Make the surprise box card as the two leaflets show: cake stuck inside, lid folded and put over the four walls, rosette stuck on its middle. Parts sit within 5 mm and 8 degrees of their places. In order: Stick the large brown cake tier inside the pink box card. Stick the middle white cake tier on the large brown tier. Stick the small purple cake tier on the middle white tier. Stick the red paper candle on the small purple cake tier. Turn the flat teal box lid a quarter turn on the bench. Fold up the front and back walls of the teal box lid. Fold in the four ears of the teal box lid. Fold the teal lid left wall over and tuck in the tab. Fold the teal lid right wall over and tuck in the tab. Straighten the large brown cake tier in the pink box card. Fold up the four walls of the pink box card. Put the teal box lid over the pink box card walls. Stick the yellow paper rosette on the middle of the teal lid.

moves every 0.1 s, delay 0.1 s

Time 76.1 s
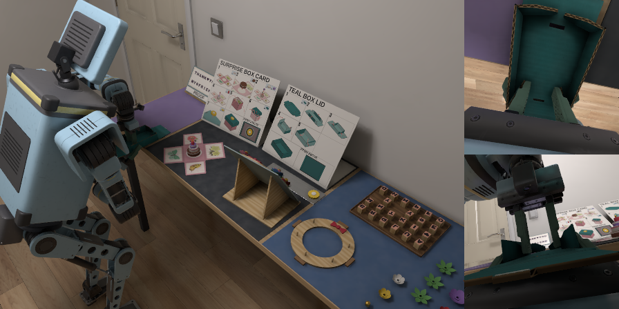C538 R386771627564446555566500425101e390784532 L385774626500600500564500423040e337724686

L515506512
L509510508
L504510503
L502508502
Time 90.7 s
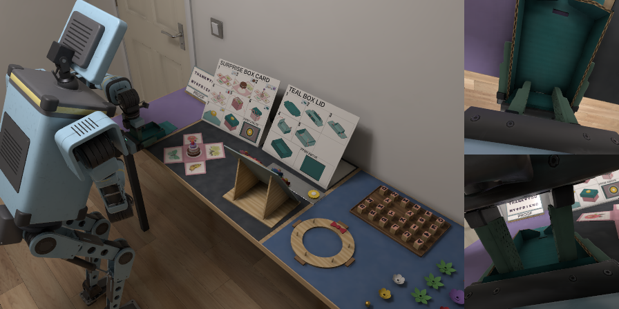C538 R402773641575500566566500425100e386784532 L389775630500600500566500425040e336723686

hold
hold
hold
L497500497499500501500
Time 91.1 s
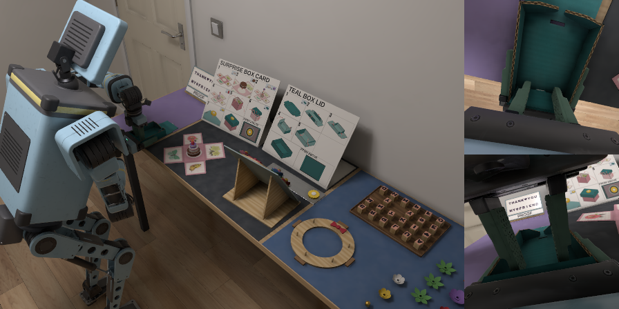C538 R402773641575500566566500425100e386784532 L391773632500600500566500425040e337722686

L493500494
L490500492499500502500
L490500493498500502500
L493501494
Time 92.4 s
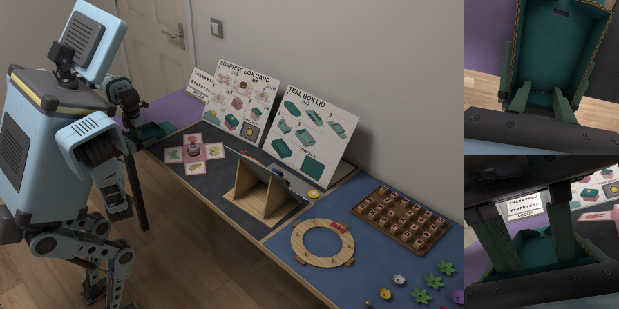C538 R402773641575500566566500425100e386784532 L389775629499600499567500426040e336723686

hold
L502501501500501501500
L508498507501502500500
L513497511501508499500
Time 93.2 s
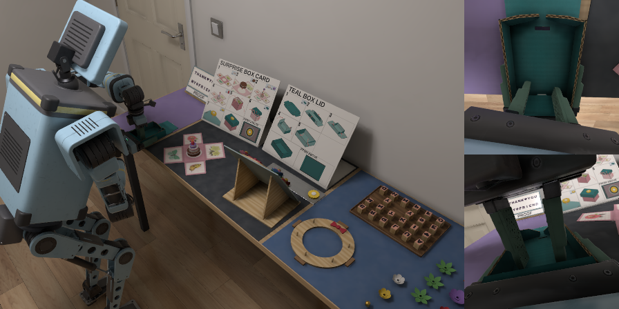C538 R402773641575500566566500425100e386784532 L393773633500600500544500410040e337721686

L504500503500535500500e502492501
L503500503500535500500
L503500503500534500500
L503500503500534500500
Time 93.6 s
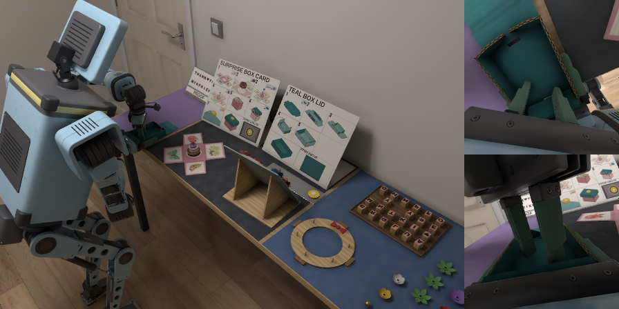C538 R402773641575500566566500425100e386784532 L395773634500600500493500400040e338718687

L503500503500535500500
L503500503500535500500
L503500503500533500500
L503500503500529500500
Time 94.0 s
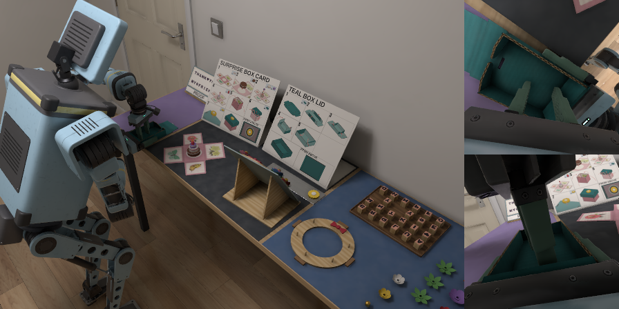C538 R402773641575500566566500425100e386784532 L396773636500600500446500416040e338716687

L502500502500522500500
L501500501500512500500
L501500501
hold
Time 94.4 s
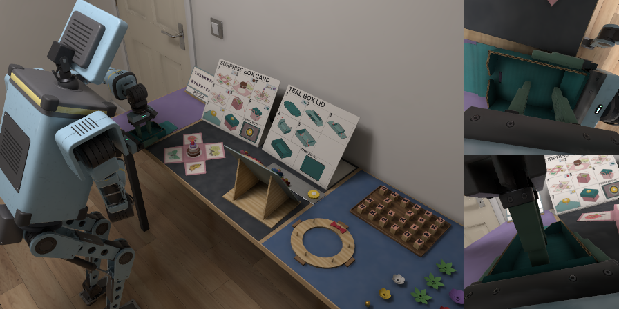C538 R402773641575500566566500425100e386784532 L397773636500600500425500433040e338715687

hold
hold
L500500500500500500535
hold
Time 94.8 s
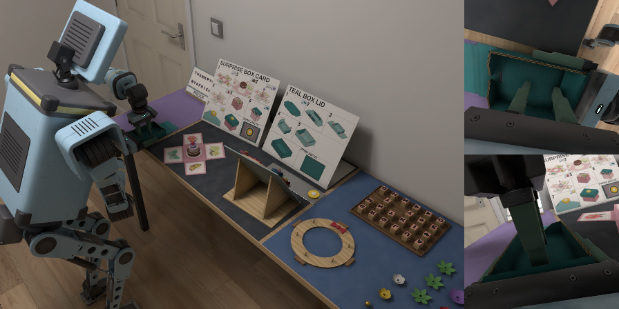C538 R402773641575500566566500425100e386784532 L397773636500600500426500433040e338715687

hold
hold
hold
hold
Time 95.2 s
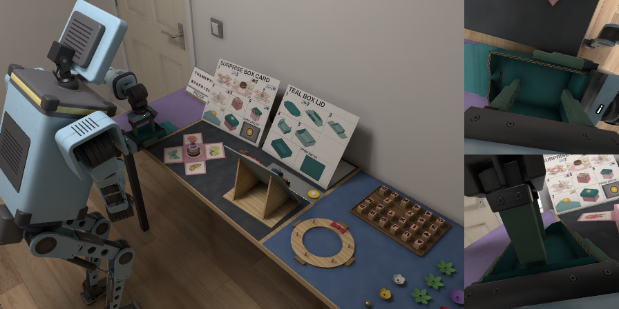C538 R402773641575500566566500425100e386784532 L397773637501600500425501433074e338715687

L500500499499500501500
L498500498
L496500497499500501500
L495500496499500501500
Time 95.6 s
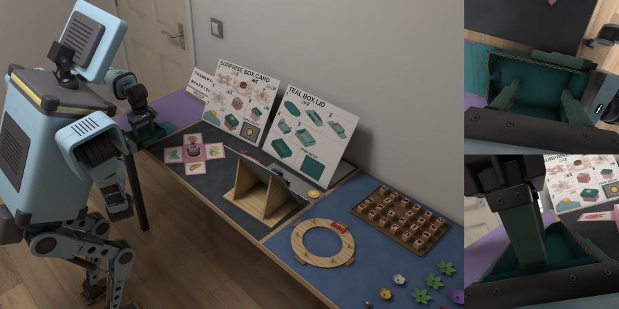C538 R402773641575500566566500425100e386784532 L396773636500600500425500433074e338715687

L495500496
L495500496
hold
hold
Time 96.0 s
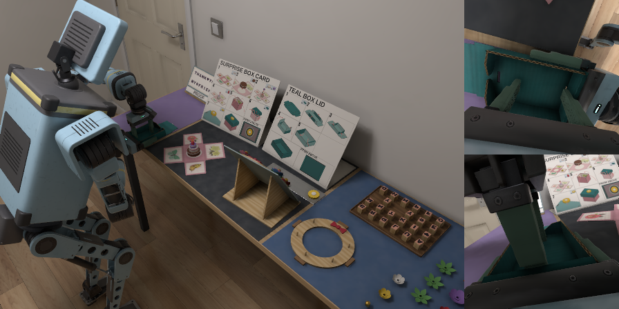C538 R402773641575500566566500425100e386784532 L396773636500600500426500433073e338715687

hold
L497503497
L497505497
L497508497
L497510497
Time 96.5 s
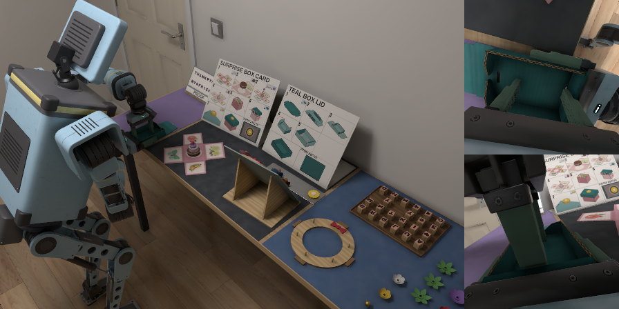C538 R402773641575500566566500425100e386784532 L396773636500600500426500433073e338716687

L497512497
L497512497
hold
L496509497500500501500
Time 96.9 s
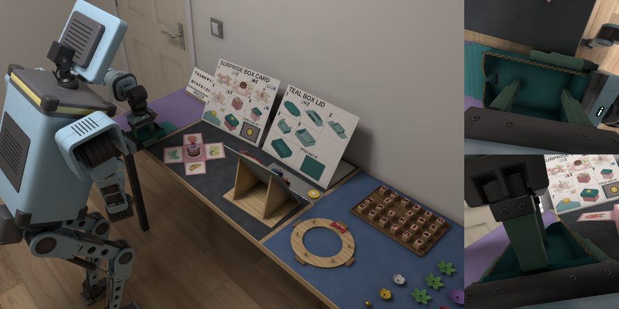C538 R402773641575500566566500425100e386784532 L396775636500600499425499433073e338716687

hold
hold
L497510498
L497513498
hold
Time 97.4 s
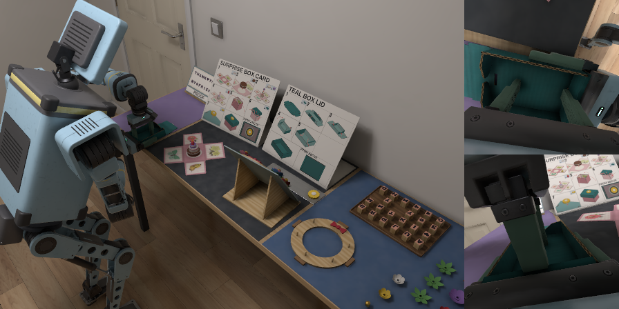C538 R402773641575500566566500425100e386784532 L396775635499600498426498433073e338717687

hold
hold
L498507499e500499500
L500502500
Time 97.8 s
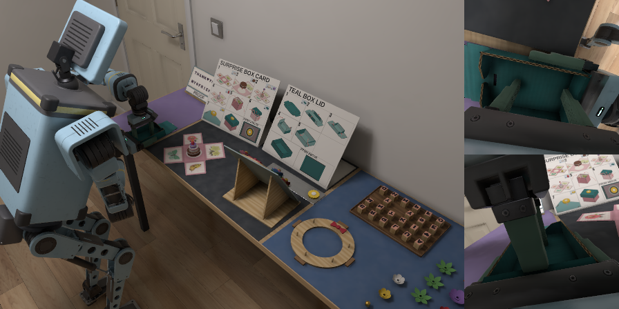C538 R402773641575500566566500425100e386784532 L396775635498600498426497433073e338717687

L503499503502500498500
L506499505502500498500
L505505505
L503511504501500499500
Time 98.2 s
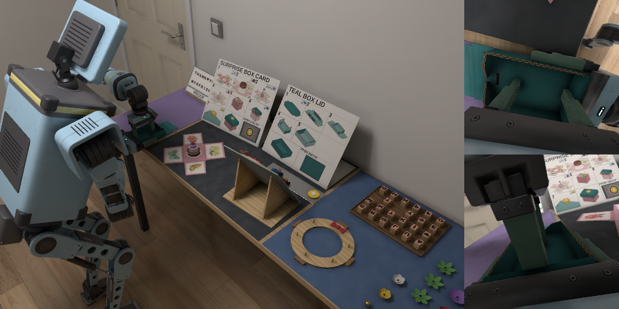C538 R402773641575500566566500425100e386784532 L396775636499600499425499433075e338715687

L501510502
hold
hold
R501501501
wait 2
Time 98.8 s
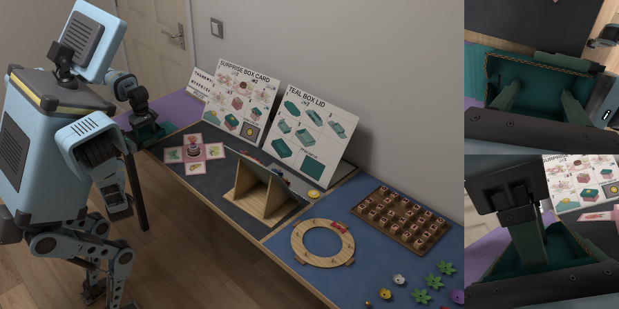C538 R402773641575500566566500425100e386784532 L397776637500600500425500433074e338716687

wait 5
R501500501500500500510
R501500501500500500505
hold
R501501501
hold
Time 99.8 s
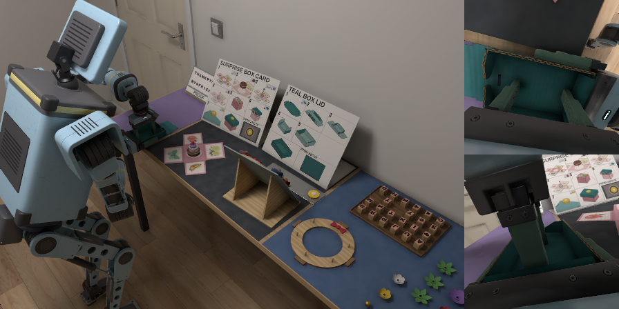C538 R402773641575500566566501425106e386784532 L397776637500600500425500433074e338716687

R501503501
R501505501
hold
hold
hold
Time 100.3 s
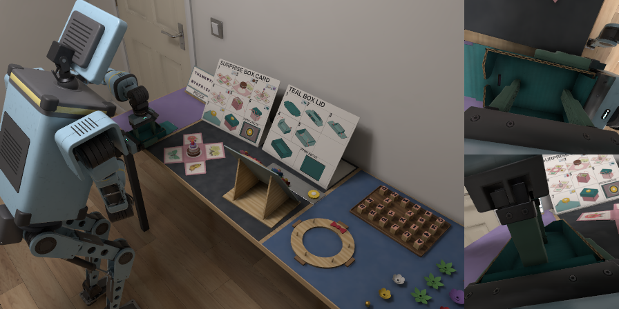C538 R402773641575500566566501425106e386784532 L397776637500600500425500433074e338716687

R501504500
R501505500
hold
R501504501
hold
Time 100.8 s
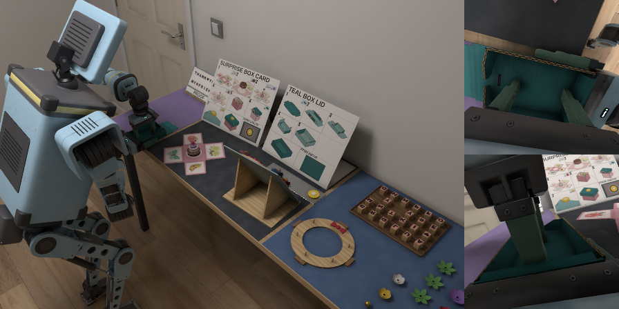C538 R402774641575500566566500425106e386784532 L397776637500600500425500433074e338716687

hold
hold
R501504501
R501505501
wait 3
R501505501500499501490
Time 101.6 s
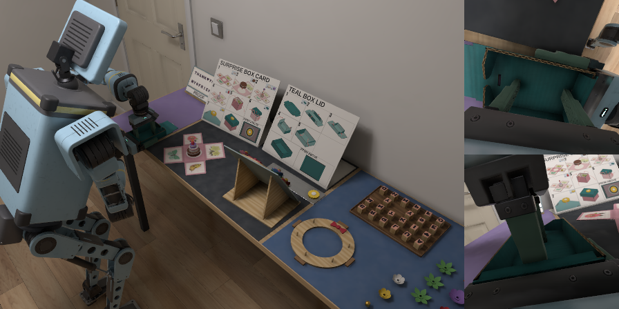C538 R402774641575500566566500425106e386784532 L397776637500600500425500433074e338716687

R501505501500499501490
R501505501500500501490
hold
hold
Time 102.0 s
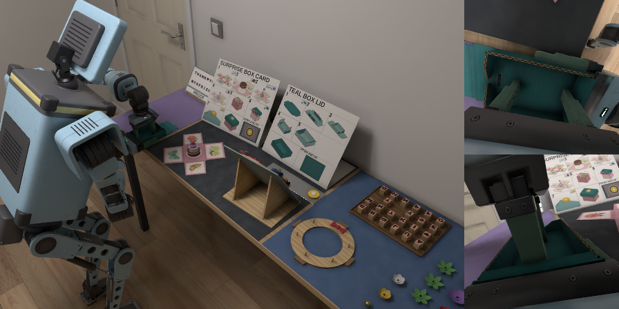C538 R402774641575500566566500425101e386784532 L397776637500600500425500433074e338716687

hold
L500498500
L500492500
L498492498499500501500
L495497496
L495504497
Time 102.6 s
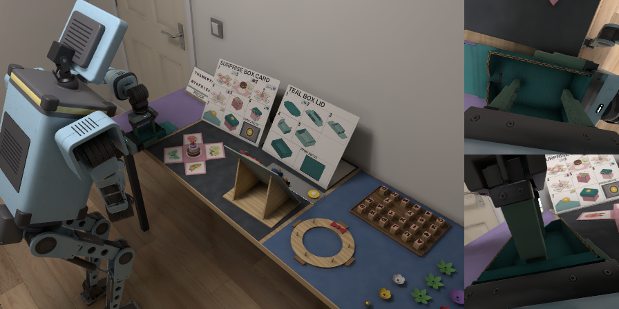C538 R402774641575500566566500425101e386784532 L397774637500600500425500433075e338715687

L497508498
L498511498
L497512498
L497510498
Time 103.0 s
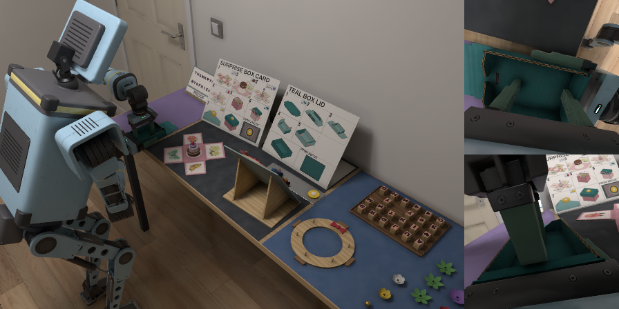C538 R402774641575500566566500425101e386784532 L396775636499600499425499433074e338716687

hold
hold
hold
Re508500501
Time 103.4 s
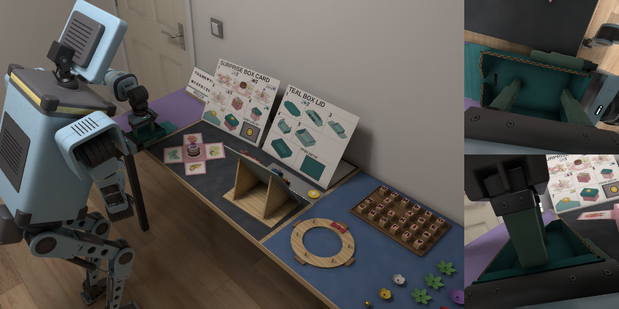C538 R402774641575500566566500425101e386784532 L396776636499600498425498433074e338716687

Re518499505
Re525497507
Re526495509
Re529493511 L498507499501500499460
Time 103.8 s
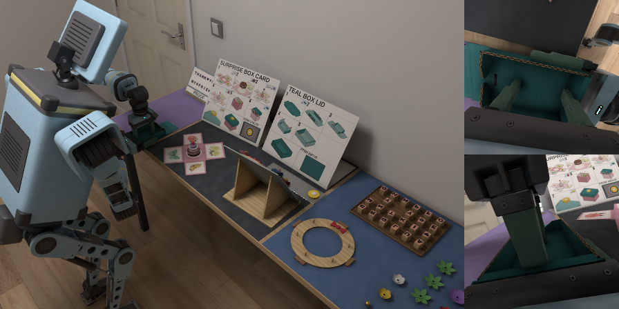C538 R402774641575500566566500425101e391783534 L396776636498600498425497433074e338717687

L500498500501500499460
R501503501e509498503 L505484505502500498462
R501502500 L510467509502500498500
L514456512
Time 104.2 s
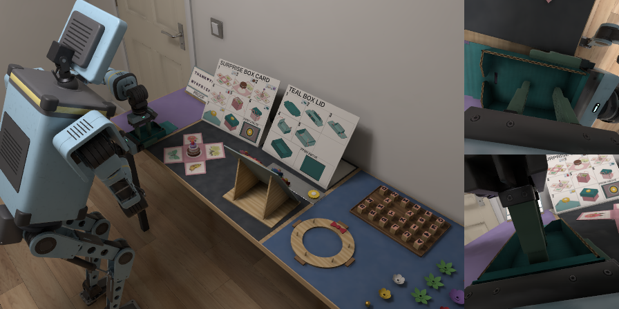C538 R402774641576500565565500424101e398781538 L396773636499600499425498434035e338715687

L522463519
L533477527
R501500501498499504500 L541490533
R502497501494499508500 L542498536
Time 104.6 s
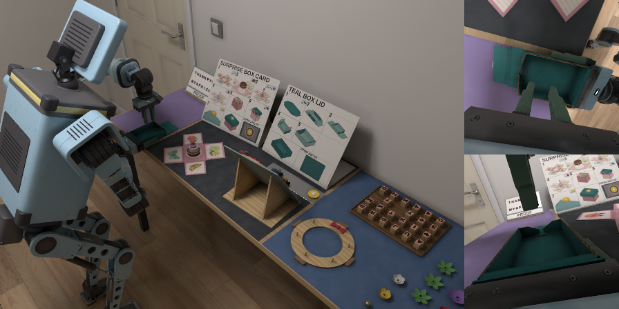C538 R402774641576500566566500424101e399781538 L405758644500600500425500434027e341707687

R502494501490500513500 L542502537
R502492502488500516500 L542504536
R503492502487500517500 L540507534
R504492503486500517500 L538511531501500499500
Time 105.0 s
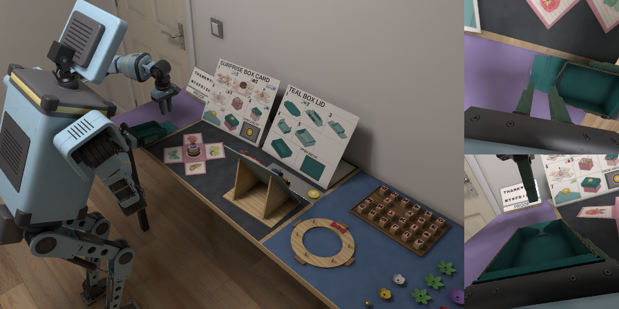C538 R403771642574520565566500425101e396781539 L423758660499600499425499434027e349706682

R505493504485500518500e496492524 L526517522
R506494504485500519500e498490528 L512523510
R507495504485500519500e497488529 L503520503
R506496505485500519500e504485530 L501510501
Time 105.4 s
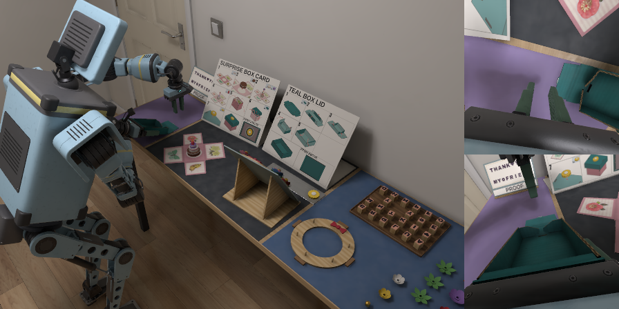C538 R405767643565549558566500425102e393778549 L433764669500600500425499433027e357709676

R506498504487500517500e512483528
R505497504490500513500e515485522
R502501501497500504500e512494507
R498505498505500494500e503506489
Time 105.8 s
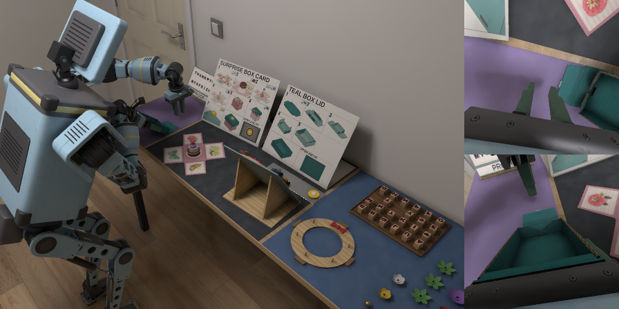C538 R407765645552572546566501425101e397772560 L434767670500600500425500433027e357710676

R495508495511500487500e500514476
R493510494515501483500
R493512494517501481500
R493513495517500480500
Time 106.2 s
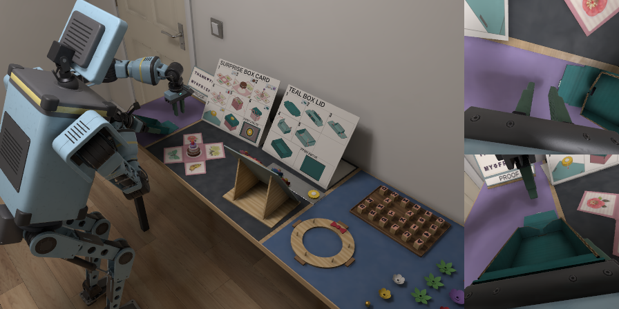C538 R406767644563555555566500425101e399776553 L434767669500600500425500433027e357710676

R494513495517500480500
R494514496517500481500
R495512497514499484500
R496510498511499487500
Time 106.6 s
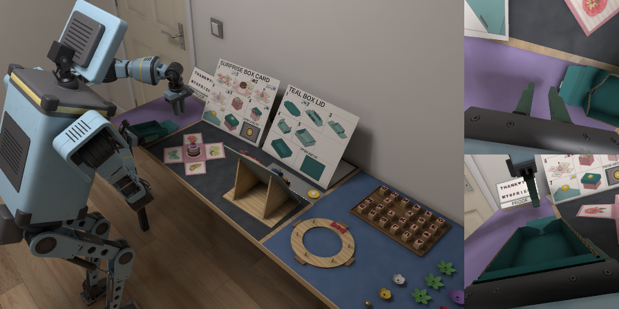C538 R404772642574517564565500424101e403779543 L434767669500600500425500433027e357710676

R498506499507500493500
R499503500503500498500
hold
hold
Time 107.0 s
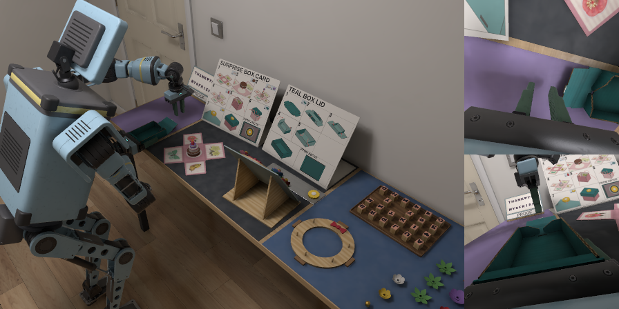C538 R403774641575500566566500425101e405779541 L434767669500600500425500433027e357710676

L499511498499500501500
L497521495498500503500
L493521492497500504500
L490512491496500505500
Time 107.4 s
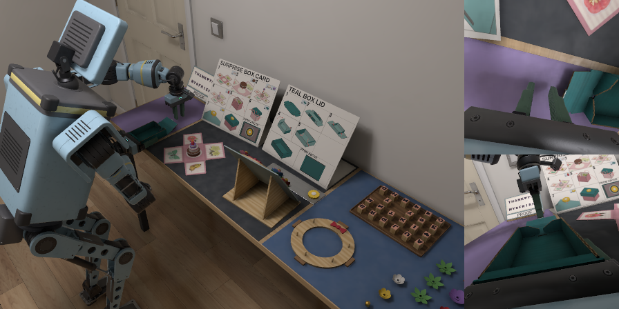C538 R403774641575500566566500425101e404779541 L433772668497600498425497434027e357712675

L491503493495500506500
L494496494494500507500
L494492495494500507500
L493491494493500507500
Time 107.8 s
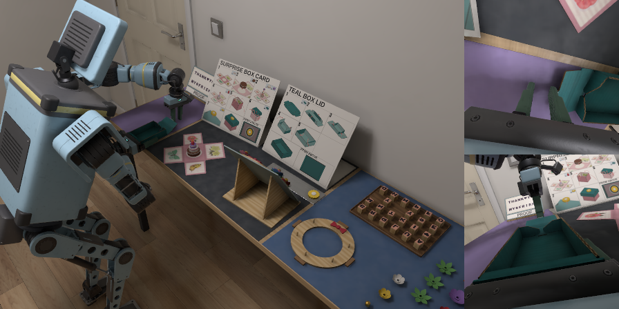C538 R403774641575500566566500425101e404779541 L430773665489599490426485434026e358714674

L492492493493500508500
L491492492494500508500
L489492490494500507500
L486491488494500507500
